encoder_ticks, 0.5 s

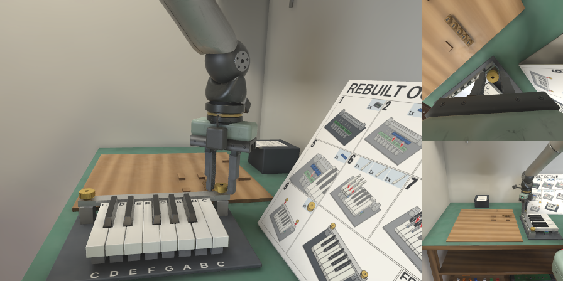R joints 90 32 19 105 -14 46 -28, 171 -487 65, 0 0 -100, -57 -82 0, 31. Torso joints 520. Base. Camera -345 -347 262, 95 -22 -21, -21 -98 4
3071,2411,2268,3240,1886,2571,1724,31,520,0,0,2048

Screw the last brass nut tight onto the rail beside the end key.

3201,2449,2443,3240,1750,2600,1122,31,521,0,0,2048
